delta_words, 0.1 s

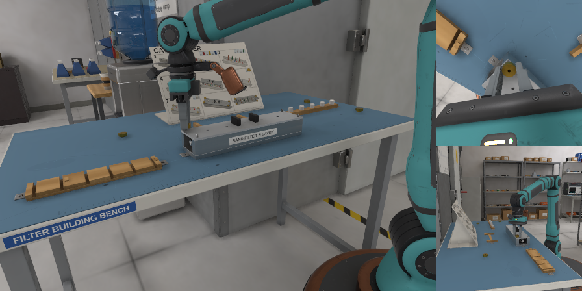R -97 218 752, 0 100 0, 8 0 100, 27. Camera 295, -1 36 93, 100 4 0

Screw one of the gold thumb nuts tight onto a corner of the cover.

R right 0 open 10
